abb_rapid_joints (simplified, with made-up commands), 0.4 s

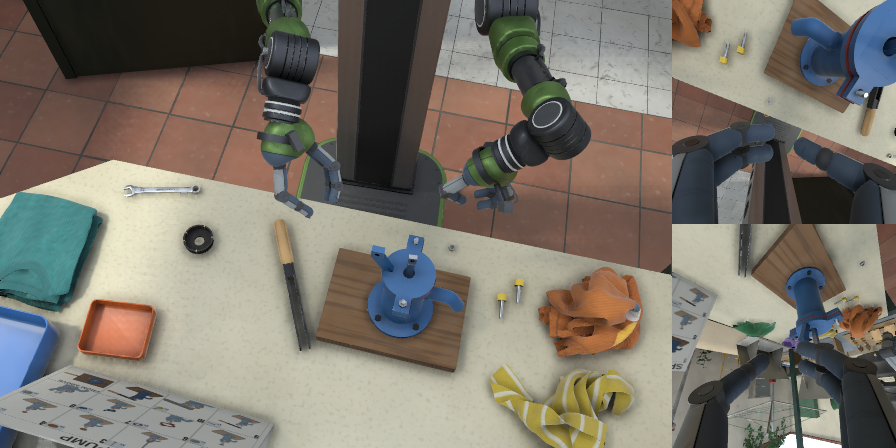R joints -19 -11 126 -21 -60 -100, 515 -54 326, 48 53 -71, -74 67 0, 30, tips 0 -24 146, 12 22 146, -12 23 147. L joints 14 -8 117 49 -101 107, 422 206 243, 3 -13 -99, 31 -94 13, 18, tips 0 18 128, 12 -17 130, -12 -17 130. Torso joints 831. Camera 1038 64 1277, -45 -8 -89, -18 98 1
T_ROB_R: MoveAbsJ [-19.3,-11.4,125.6,-20.6,-60.1,-100.4], v10, fine, tool0;
T_ROB_R: g_MoveTo 29.8;
T_ROB_R: Set_thumb [0.0,-24.4,145.9];
T_ROB_R: Set_index [11.5,22.4,146.3];
T_ROB_R: Set_middle [-11.5,22.7,146.9];
T_ROB_L: MoveAbsJ [14.4,-7.8,117.3,48.7,-100.8,107.4], v10, fine, tool0;
T_ROB_L: g_MoveTo 18.2;
T_ROB_L: Set_thumb [0.0,18.0,128.0];
T_ROB_L: Set_index [11.5,-17.1,130.2];
T_ROB_L: Set_middle [-11.5,-17.3,130.2];
Set_torso [831.2];

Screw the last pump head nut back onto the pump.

T_ROB_R: MoveAbsJ [-19.3,-11.3,125.4,-20.6,-60.1,-100.4], v10, fine, tool0;
T_ROB_R: g_MoveTo 30.1;
T_ROB_R: Set_index [11.5,22.5,146.2];
T_ROB_R: Set_middle [-11.5,22.8,146.8];
T_ROB_L: MoveAbsJ [13.4,-14.1,108.0,43.9,-85.0,100.5], v200, fine, tool0;
T_ROB_L: g_MoveTo 14.0;
T_ROB_L: Set_thumb [0.0,16.4,129.0];
T_ROB_L: Set_index [11.5,-15.4,130.0];
T_ROB_L: Set_middle [-11.5,-15.3,130.2];
